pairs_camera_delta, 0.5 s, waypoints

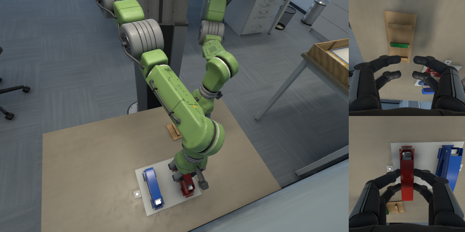R 36 185 608, -11 57 82, -93 24 -29, 21, tips 19 -18 146, 18 19 146, -18 19 146, -18 -18 146. L 63 20 711, -30 64 71, 49 74 -46, 23, tips 18 19 130, 18 -19 131, -18 -19 131, -18 20 131. Base. Camera 669, 11 -58 -81

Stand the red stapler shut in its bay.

R: position x=+0 y=+5 z=+4 grip=-15 thumb thumb_x=+0 thumb_y=+32 thumb_z=-18 index index_x=+0 index_y=-43 index_z=-28 middle middle_x=+0 middle_y=-44 middle_z=-28 ring ring_x=+0 ring_y=+45 ring_z=-29 | L: position x=+1 y=+0 z=+0 rotation rx=-0.1 ry=+0.7 rz=+0.3 grip=+1 thumb thumb_x=+0 thumb_y=-1 thumb_z=-1 index index_x=+0 index_y=+0 index_z=+0 middle middle_x=+0 middle_y=+0 middle_z=+0 ring ring_x=+0 ring_y=+0 ring_z=+1
